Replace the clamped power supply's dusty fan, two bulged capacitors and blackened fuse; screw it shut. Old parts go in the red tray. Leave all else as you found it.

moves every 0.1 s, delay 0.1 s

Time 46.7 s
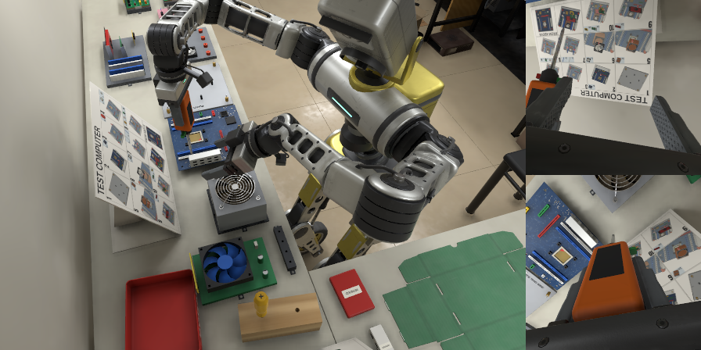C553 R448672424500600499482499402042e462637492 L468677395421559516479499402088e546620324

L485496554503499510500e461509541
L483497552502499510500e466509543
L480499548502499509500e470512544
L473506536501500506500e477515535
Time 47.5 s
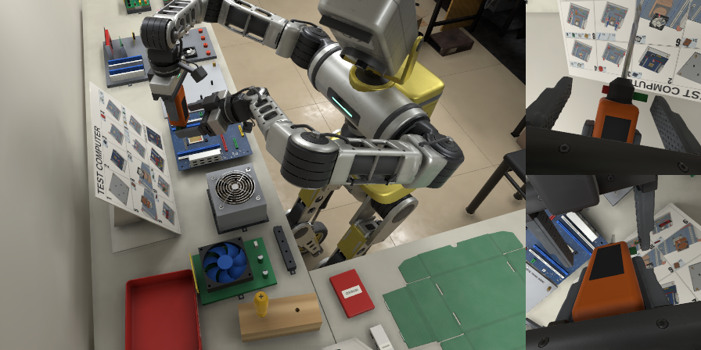C553 R446670425500600500482500402042e462636493 L446680427411542516482500402088e520630354

L494504499
hold
L500500499500500500469
hold
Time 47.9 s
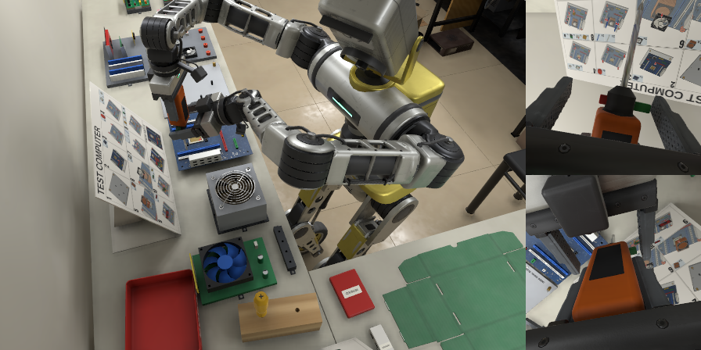C553 R446670425500600500482500402042e462636493 L444681428411542517482500402088e518633356

hold
hold
hold
hold
L508497498500500500523
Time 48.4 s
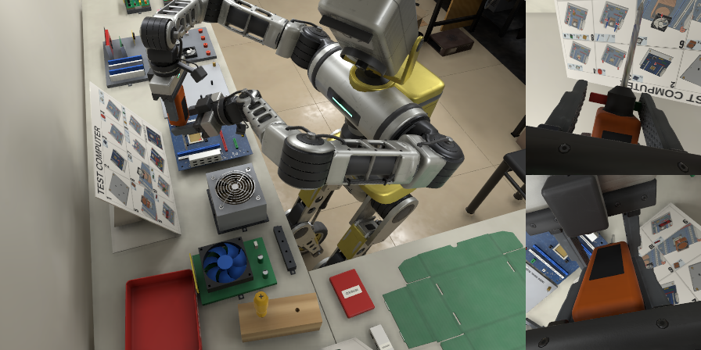C553 R446670425500600500482500402042e462636493 L444681428411542517482500402057e518633356

L516493496
L523488494
L528486494e509485490
L526487495e509485492
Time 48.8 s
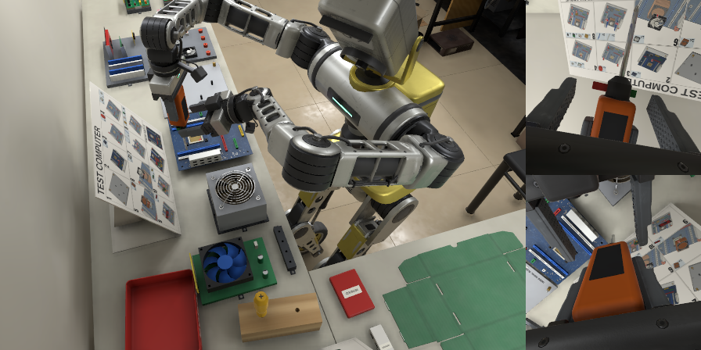C553 R446670425500600500482500402042e462636493 L450679426411542517482500402080e520630353

L520491496
L510495498
L503499499
L500500500
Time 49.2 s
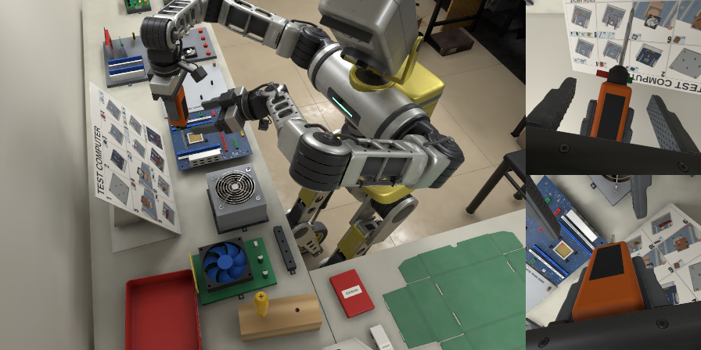C553 R446670425500600500482500402042e462636493 L459674425411542517482500402080e523626350

hold
L500500500 B500500501
B500500510
B500500526
R500499498 B500500543
L500500498 B500500555
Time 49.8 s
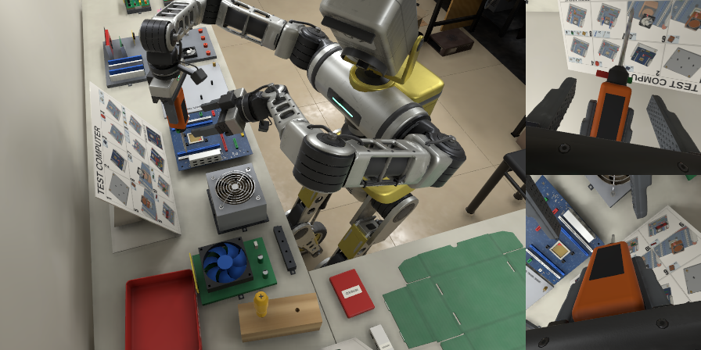C553 R446670421500600499485499401042e460636489 L459674421410542513485500401080e526626348

B500500563
B500500564
L501500500 B500500559
B500500549
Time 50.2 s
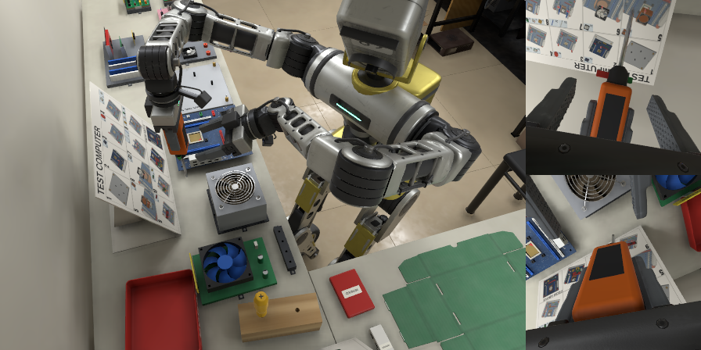C553 R450670399500600500503500400042e451636468 L462675401409542497503500400080e541626342

B500500534
R500499501 B500500516
R500499502 L499500502
hold
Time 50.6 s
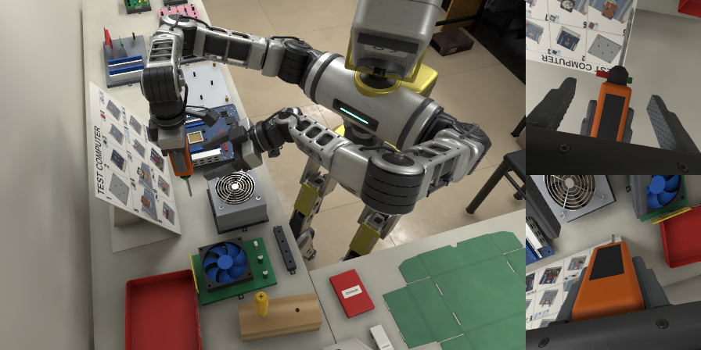C553 R454670386500600500514500401042e448636455 L466675389410542488514500401080e551626339

hold
hold
L512499490501499497508
L525499480502497494500
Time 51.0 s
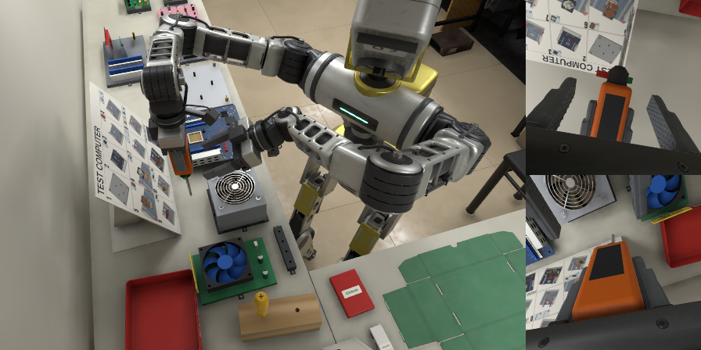C553 R454670387500600500514500401042e448636456 L466675390410542488514500401080e551626339

L536498472503496492500e531487477
L541499468504495490500e538486476
L543499466504495489500e544487475
R502499499 L543499465504495489500e547490476
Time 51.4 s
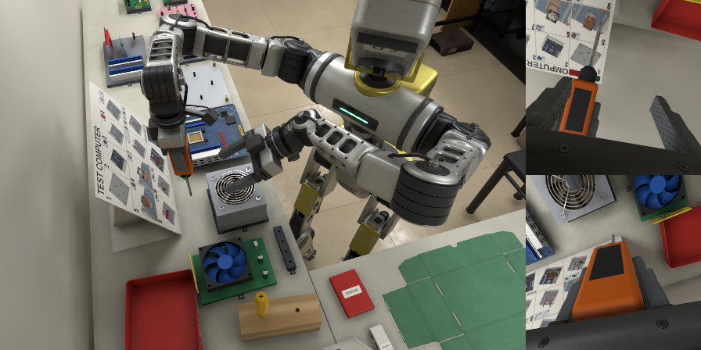C553 R454670387500600500514499401042e448636456 L480674379416553485519503402088e563621330

R510501490 L544498465504495489500e550492479
R520504480 L544498465504495489500e553495482
R529505471 L544498465504495488500
R535506466 L544498465504495488500
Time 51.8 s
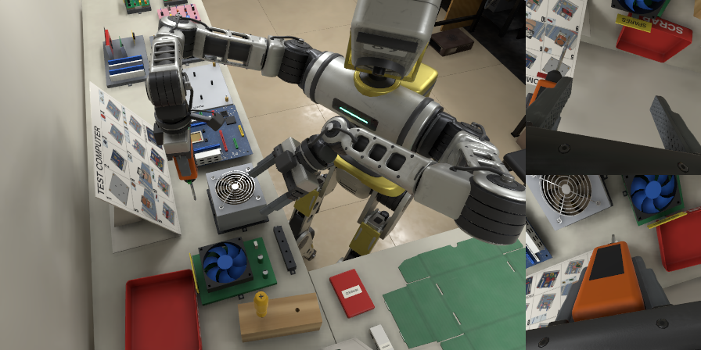C553 R458671382500600499514499401042e448635451 L499673364427566483527505404088e585618321

R537507464 L545498466503495489500
R536507464 L545498465503495489500
R536507464 L544498465504495489500e553513498
R536507464 L544498466504495488500e550514501
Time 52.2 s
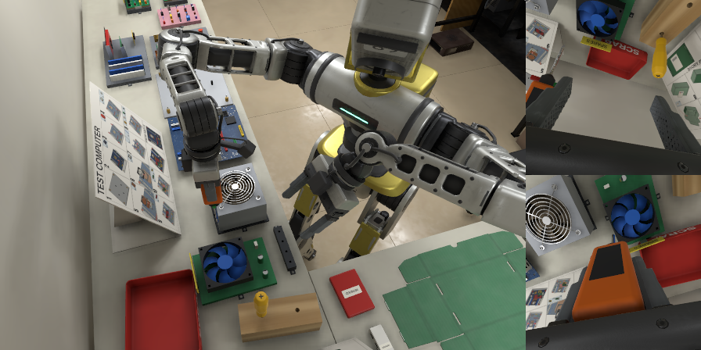C553 R474675367500600500514500401042e452634435 L518672350440578482535506406088e609622317

R536507464 L545498466504495488500e546518503
R536507465 L545497465504495489500e542521505
R537507464 L545497465503495489500e538520507
R537506464500500500500 L545497465503495488500e532518508
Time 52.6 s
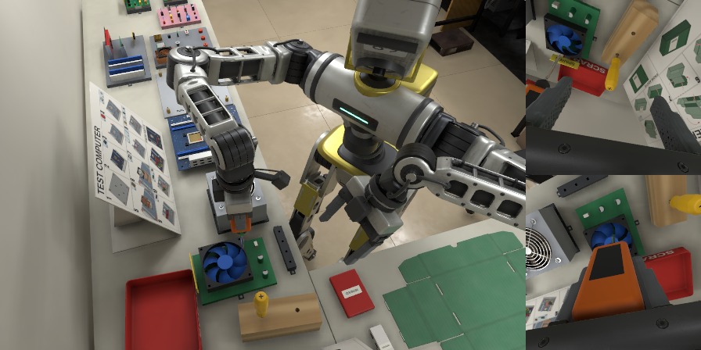C553 R490678352500600500514500401042e460633417 L537671335454588484542506410088e630630318

R536506465 L545497465504495488500
R536507465 L545497465504495489500
R536507464 L544497465503494489500
R535508465 L543497467503495489500
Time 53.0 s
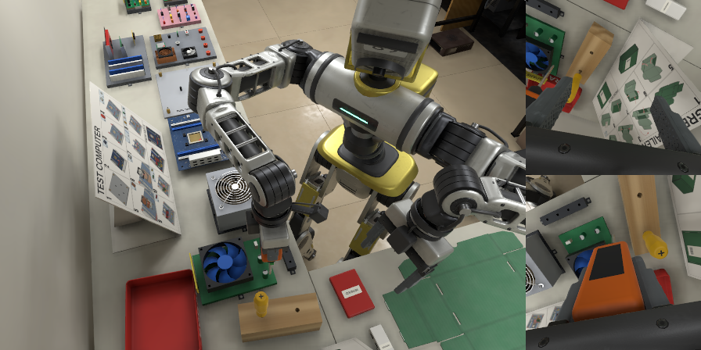C553 R506682337500600500513500401042e474635401 L557670321470595487549504413088e643638322

R529513471 L537497471503496490500
R522519478 L529498477502496492500
R511523488 L516499487
R503522496 L505499496500499498500
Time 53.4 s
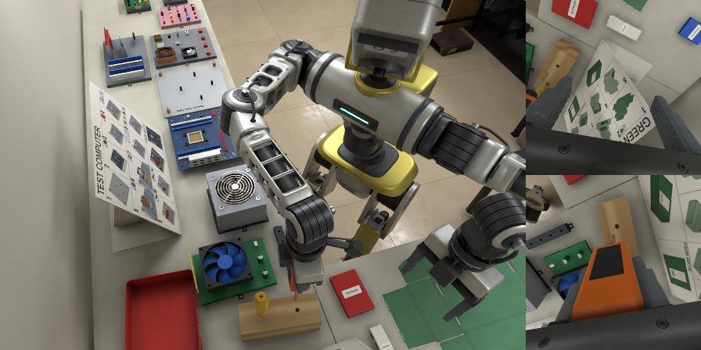C553 R519688324500600500513500401042e490639390 L573669309483598491555501416088e648643324

R499513500500501500500 L500499500
hold
hold
R501499501
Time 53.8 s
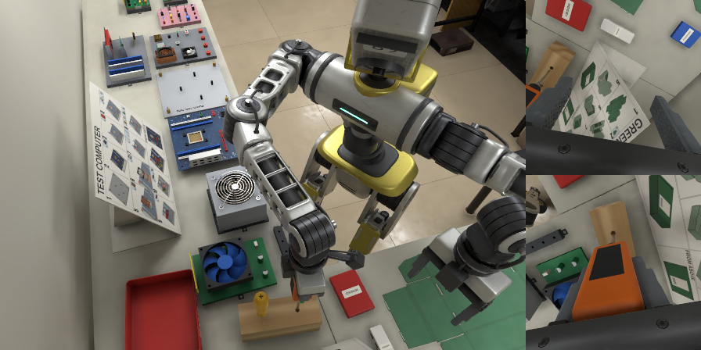C553 R520694323500600500513500401042e491642389 L574669308485598491555500417088e648644325

hold
R500500500 L500500500
R500506500
R500514500
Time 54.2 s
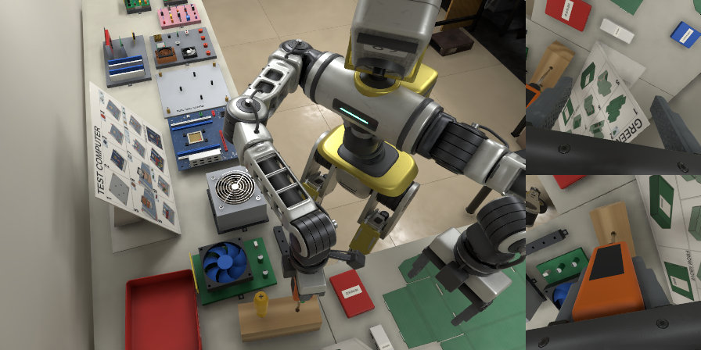C553 R520694323500600500513500401042e491642389 L574669308485598490555500417088e648643325

R500520500
R500523500
R500526501
R500527500
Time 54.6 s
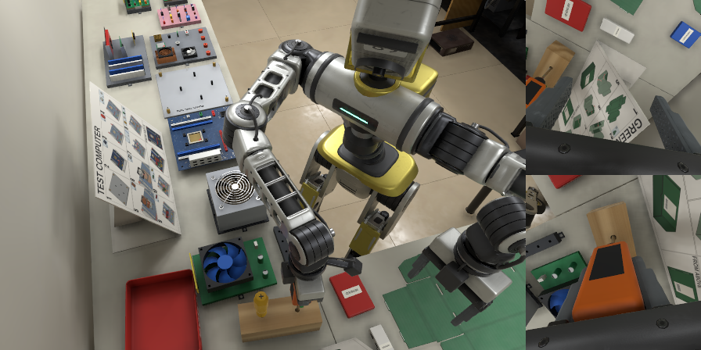C553 R520703323500600500513500401042e490646389 L574669308485598490555500417088e648643325

R500521500
R500513500
R500506500
hold
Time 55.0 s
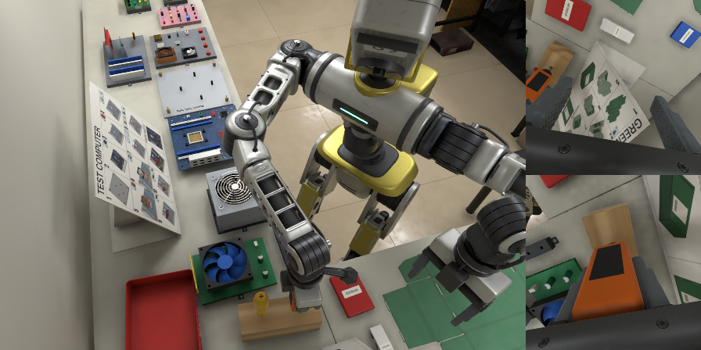C553 R520712323500600500513500401042e490651388 L574669308485598490555500417088e648643325

hold
R500501500500500500524
hold
hold
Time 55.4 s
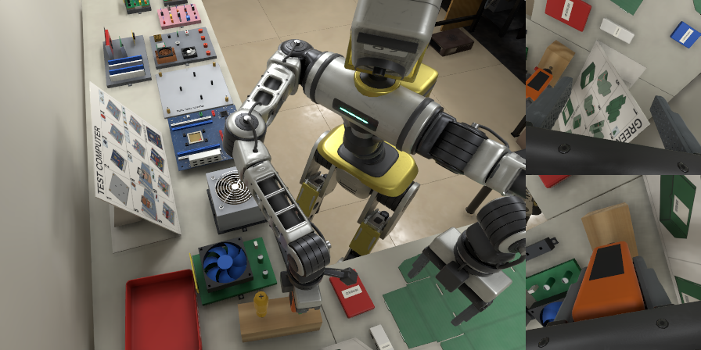C553 R520712323500600500513500401060e490651388 L574669308485598490555500417088e648643325

hold
hold
hold
R500491500
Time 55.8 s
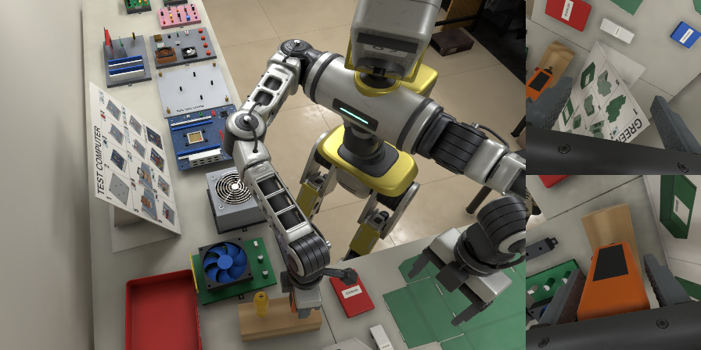C553 R520713323500600500513500401066e490651388 L574669308485598490555500417088e648644325

R500474500
R500464500
R500466500
R500470500
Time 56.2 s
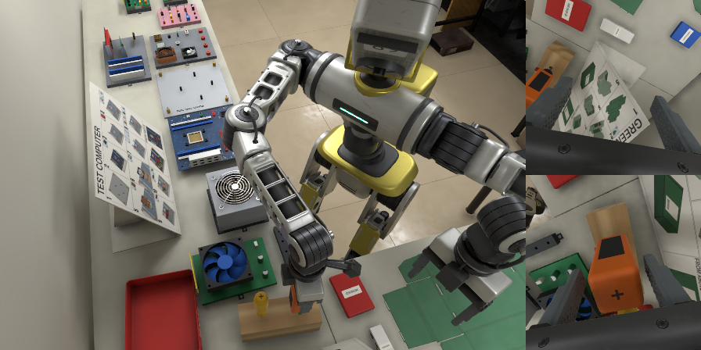C553 R520702323500600500513500401066e490647389 L574669308485598490555500417088e648643325

R500471500
R500472500
R500475500
R501482500
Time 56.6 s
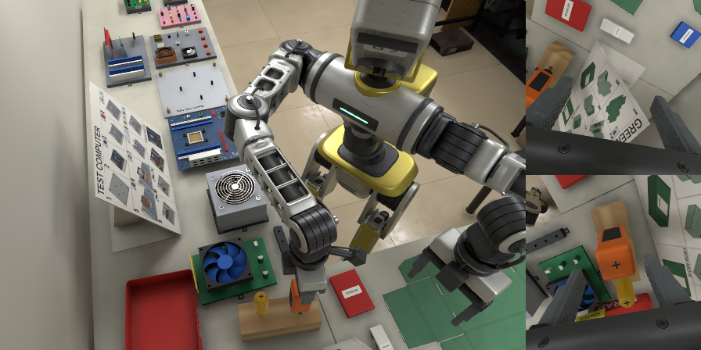C553 R520689323500600500513500401066e491640389 L574669308485598490555500417088e648643325

R500492500
R500498500
hold
hold
B500500496
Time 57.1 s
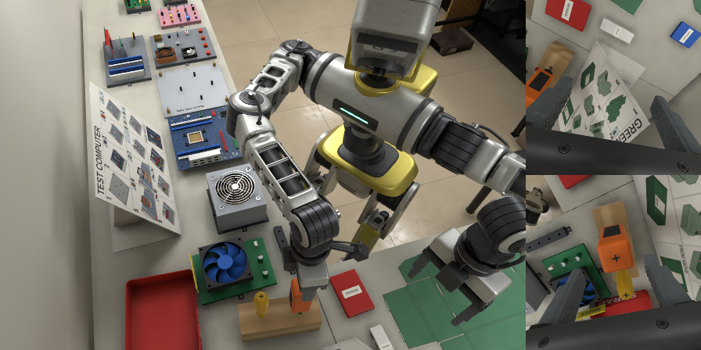C553 R520686323500600500513500401066e492638389 L574669308485598490555500417088e648643325

B500500485
B500500470
R498500501 L498500500 B500500455
B500500444
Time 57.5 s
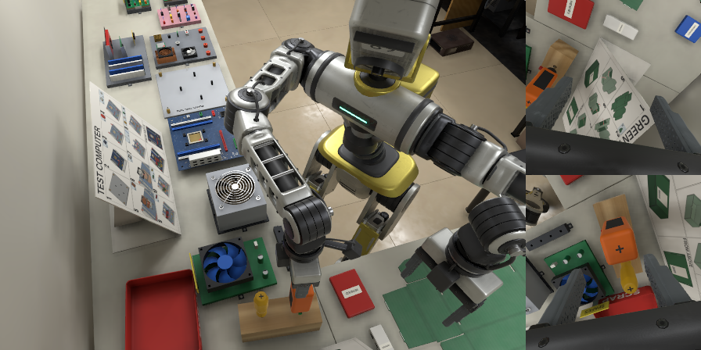C553 R515686325500600500508500400066e491638393 L569669308485598491552500414088e643644321

B500500435
B500500430
B500500429
B500500433
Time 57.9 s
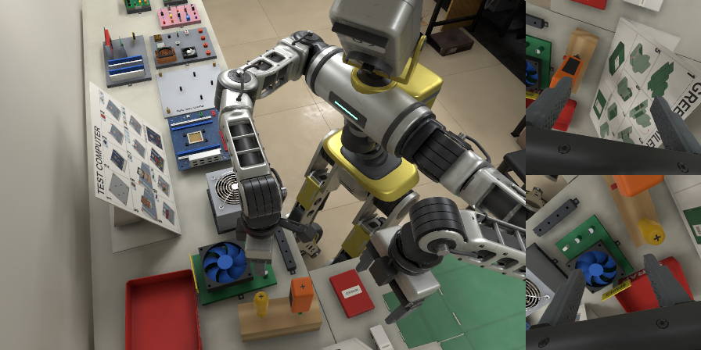C553 R496686338500600500489500401066e485638408 L546669310484598494535500406088e621643309

B500500440
B500500450
B500500463
B500500479
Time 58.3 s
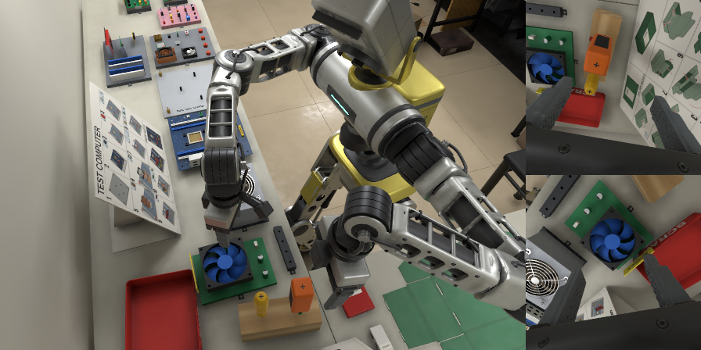C553 R481686353500600500471500404066e483638424 L525669317483598497517500401088e598643302

R501500499
L502500499
hold
hold
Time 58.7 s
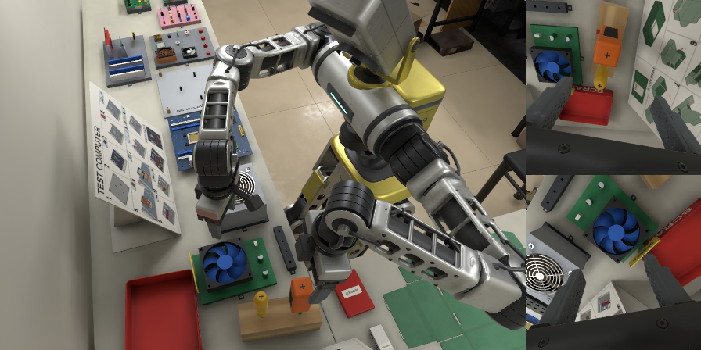C553 R478686356500600500468500405066e483638427 L521669318483598498513500401088e594643301

hold
R498505514497497501500 L493506512500499499460
R496510529493494502500 L485513526500499499460
R493514541490493502500 L478517537500499498460
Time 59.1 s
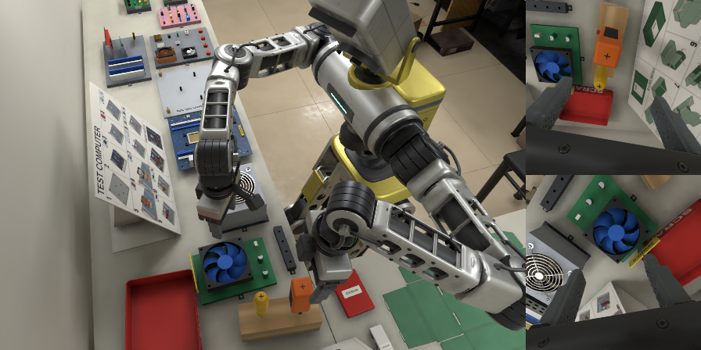C553 R478687358499600499470499405066e480638430 L520670320483599498514500401086e593643301

R494515546488491502500 L476519540501498498460
R496516548488490502500 L476522542501498498500e462481504
R496517549488490502460 L475522544501498498500e456480508
R496517550488490502460 L474521545500498498500e452482511
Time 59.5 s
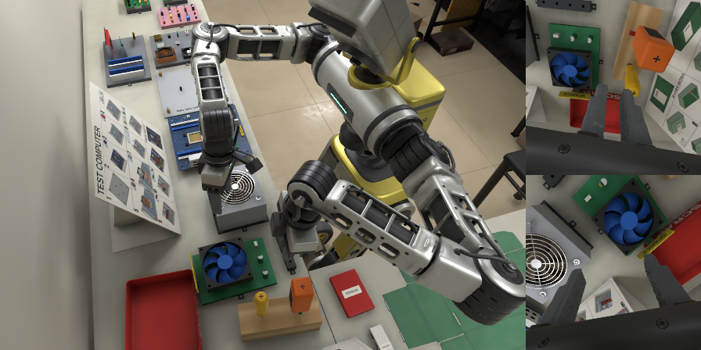C553 R475693377497598481482481403066e466642458 L510678337486599498516500401015e578636301

R496517550488490501460 L474521544500498498500e449486515
R497517550488490500474 L474522544501498498500e448490519
R496516550488490500500 L474522544501498498500e449493522
R496516550488490500500 L474522544501499498500e450497526
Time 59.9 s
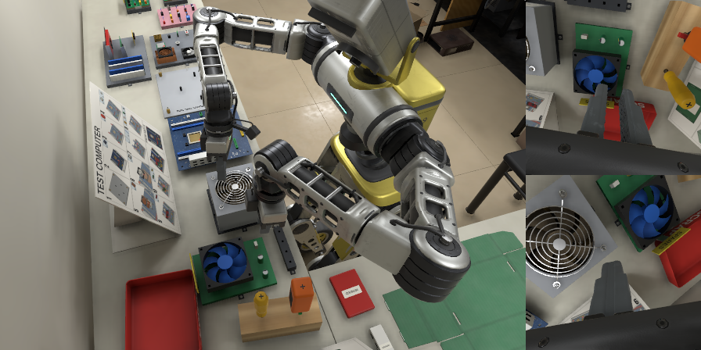C553 R473700398499593463497463407000e464650490 L498687356490599498519500402015e556629307

R496516550488491500500 L474521544501499499500e452500530
R496516551488491499500 L474521544501498499500
R496516551488490498500 L474521544501498498500
R496516551488490498500 L474521544501498498500
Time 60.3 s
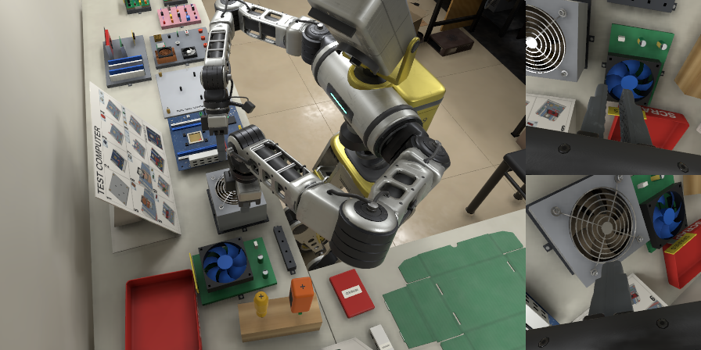C553 R471707420506584446509446416000e477659521 L487697375493600499522500402015e535629320

R496515550488490498500 L474522544500498498500e463511541
R497513543490491499500 L474522544500498499500e467512543
R497510534492493499500 L474521543501498499500e471516543
R499506519 L474521543501498498500e475519545
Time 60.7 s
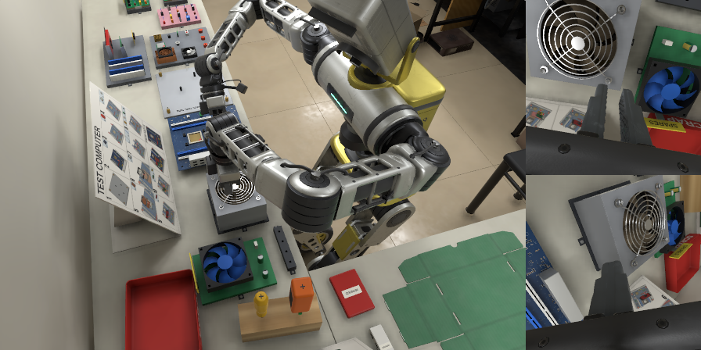C553 R470713439516574435517433427000e496659538 L477705392496600499524500403015e518634338

R500502506499498500500 L474521542501498498500e478522547
R500500500 L478518536e484520541
L482514528500499499500e490517534
R500500500 L490508516e496508520
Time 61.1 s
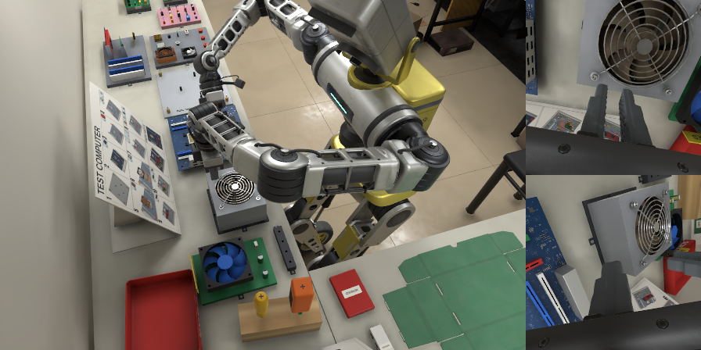C553 R469715445520571432520429432000e499659540 L464715412500600500528500404015e508643357

Le499502506
hold
L499500499
hold
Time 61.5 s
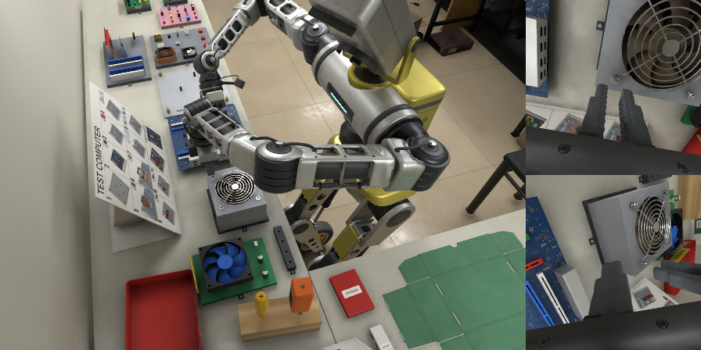C553 R469715445520571432520429432000e499659540 L462717416501600500528499404015e506645362

hold
L500509499
L500518499501500501500
L500520499
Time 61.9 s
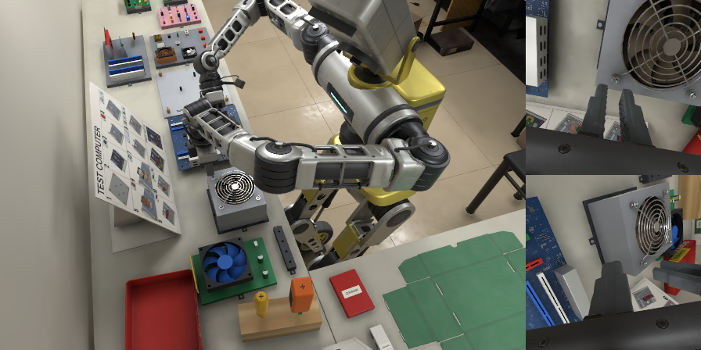C553 R469715445520571432520429432000e499659540 L462719416500600500528500404015e506646362

L500516499
L499509500
hold
hold
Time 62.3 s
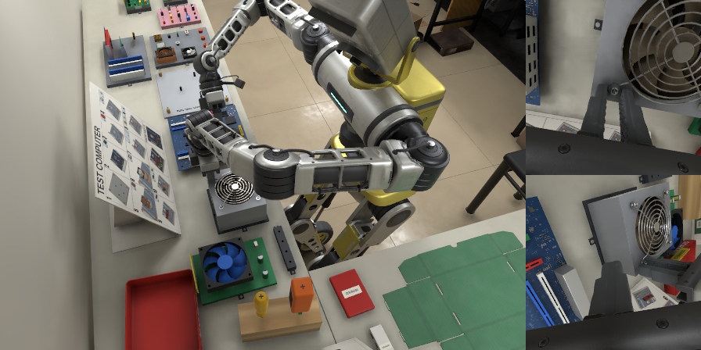C553 R469715445520571432520429432000e499659540 L462726416500600500528501404015e506650362

L501500500500500500485
hold
hold
hold
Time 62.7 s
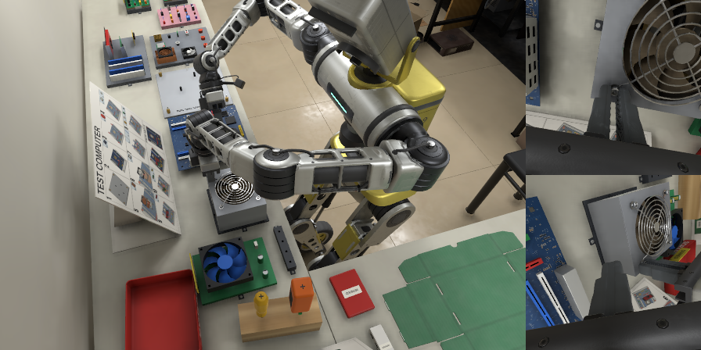C553 R469715445520571432520429432000e499659540 L462726416500600500528501404008e506650362

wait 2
L500494500
L500487500
L500476500
L502469498e503480496
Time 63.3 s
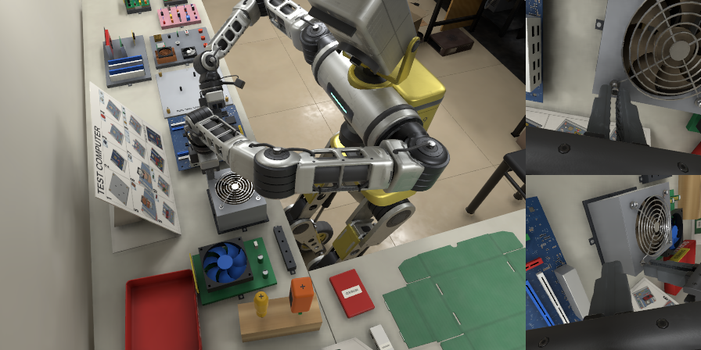C553 R469715445520571432520429432000e499659540 L462722416500600500528501404008e506649362

L513475486
L525486472
L533495464
L536500461e519488455
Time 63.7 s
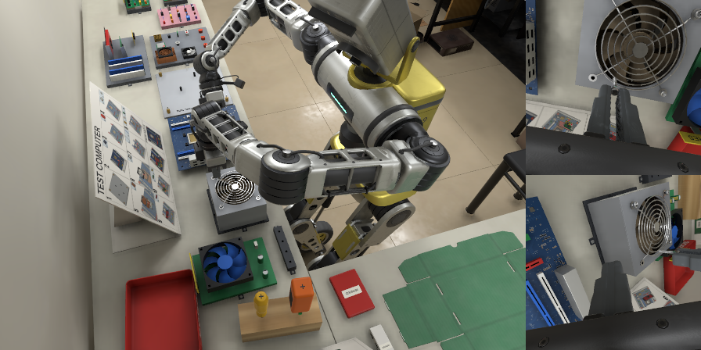C553 R469715445520571432520429432000e499659540 L469713408499600500528501404008e509641353

L537502461e522489457
L537501460e525490459
L537501460
L537502460
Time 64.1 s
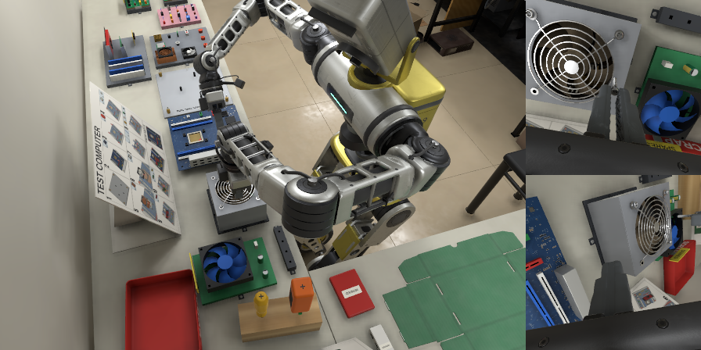C553 R469715445520571432520429432000e499659540 L485713391499600501528501404008e519636334

L537502461
L537502461
L537501460e542498467
L536502461
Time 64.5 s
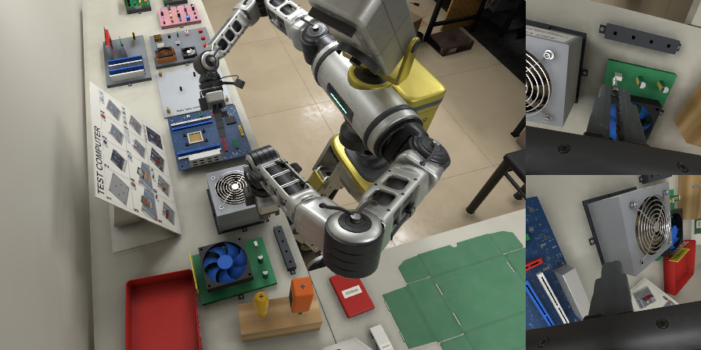C553 R469715445520571432520429432000e499659540 L499714377499600501528501404008e534635317

L534510464
L529519469
L518531480
L508539491
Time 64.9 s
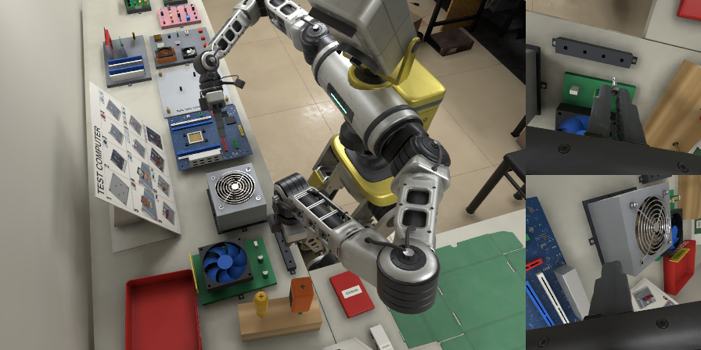C553 R469715445520571432520429432000e499659540 L515720360499600501528501404008e553639305

L502538498e489516501
L500530500e490516502
L500517500e496512500
L500506500e500506499
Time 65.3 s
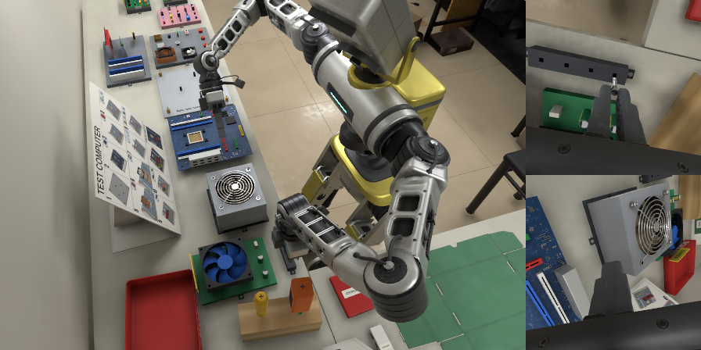C553 R469715445520571432520429432000e499659540 L516733359500600500528500404008e551647304

Le500501500
hold
hold
L500501500
L500504500
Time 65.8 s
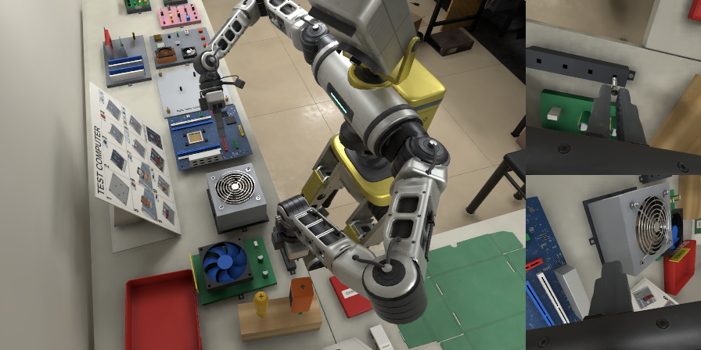C553 R469715445520571432520429432000e499659540 L516735359499600500528500404008e551648304

L500507500
L500509500
L500511500
L500512500e499512500
